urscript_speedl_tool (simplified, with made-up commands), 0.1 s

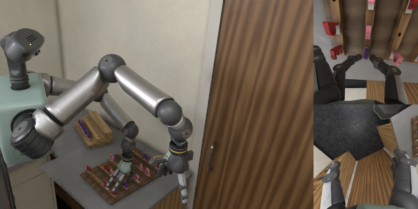R 98 710 780, 0 100 0, -40 0 92, 126, tips 0 -75 145, 23 74 147, 0 74 147, -23 74 147. L -109 1079 1198, -5 100 -4, 72 6 69, 17, tips 0 18 145, 23 -102 130, 0 -17 146, -23 -100 132. Base. Camera 2006, 2 45 89, 100 -5 0

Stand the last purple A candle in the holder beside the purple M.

right: speedl(in_tool([0.000, 0.000, 0.000, 0.00, 0.00, 0.00]), a=5)
right: rq_move(0)
right: set_thumb([0.000, 0.000, 0.000])
right: set_index([0.000, 0.000, 0.000])
right: set_middle([0.000, 0.000, 0.000])
right: set_ring([0.000, 0.000, 0.000])
left: speedl(in_tool([0.000, 0.000, 0.000, 0.00, 0.00, 0.00]), a=5)
left: rq_move(233)
left: set_thumb([0.000, -0.026, 0.000])
left: set_index([0.000, 0.000, 0.000])
left: set_middle([0.000, 0.020, 0.000])
left: set_ring([0.000, 0.000, 0.000])
set_base([0.000, 0.000, 0.00])
